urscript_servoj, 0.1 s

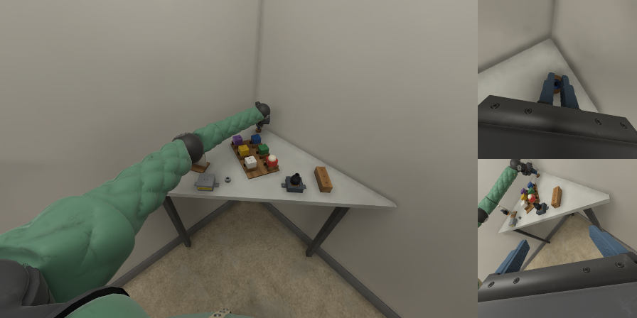R joints -24 32 58 134 -82 87 -6, 419 -553 1107, 65 56 -51, 36 -82 -44, 110. L joints 68 9 -69 44 -145 58 50, 1152 80 901, 61 10 -78, 15 -99 0, 12. Torso joints 763. Base. Camera 143 11 1528, 72 15 -68, 20 -98 0
servoj([-0.4268, 0.5526, 1.0107, 2.3339, -1.4369, 1.5248, -0.1084]) # right
rq_move(0) # right
servoj([1.1926, 0.1609, -1.2079, 0.7609, -2.5358, 1.0061, 0.8690]) # left
rq_move(226) # left
set_torso([0.763])
set_base([0.000, 0.000, 0.0000])

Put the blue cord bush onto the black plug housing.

servoj([1.1985, 0.2090, -1.2067, 0.8864, -2.5241, 1.0750, 0.8774]) # left
rq_move(233) # left
set_base([0.000, 0.000, -0.0002])
